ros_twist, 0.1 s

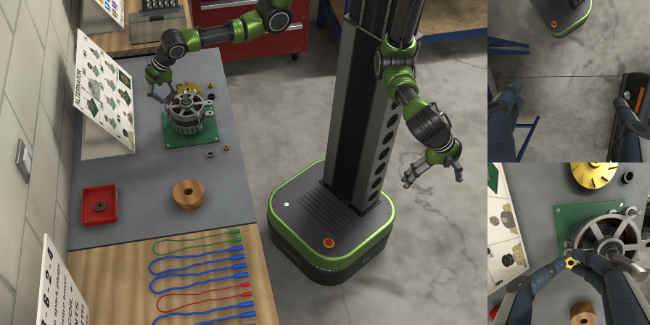R 527 -384 155, -4 3 -100, -87 49 5, 6, tips 0 -12 144, 12 12 146, -12 10 146. L 198 480 256, 0 0 -100, -81 59 0, 126, tips 0 75 145, 12 -74 147, -12 -74 147. Base. Camera 1175 893 1439, -40 -52 -76, -77 63 -3

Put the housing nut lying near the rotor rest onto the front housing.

right_twist: {linear: {x: 0.000, y: 0.002, z: -0.016}, angular: {x: 0.00, y: 0.00, z: 0.00}}
right_gripper: {position: 0.000}
right_thumb: {thumb_x: 0.000, thumb_y: 0.000, thumb_z: 0.000}
right_index: {index_x: 0.000, index_y: 0.000, index_z: 0.000}
right_middle: {middle_x: 0.000, middle_y: 0.000, middle_z: 0.000}
left_twist: {linear: {x: 0.000, y: 0.000, z: 0.000}, angular: {x: 0.00, y: 0.00, z: 0.00}}
left_gripper: {position: 0.126}
left_thumb: {thumb_x: 0.000, thumb_y: 0.000, thumb_z: 0.000}
left_index: {index_x: 0.000, index_y: 0.000, index_z: 0.000}
left_middle: {middle_x: 0.000, middle_y: 0.000, middle_z: 0.000}
cmd_vel: {linear: {x: 0.000, y: 0.000}, angular: {z: 0.00}}
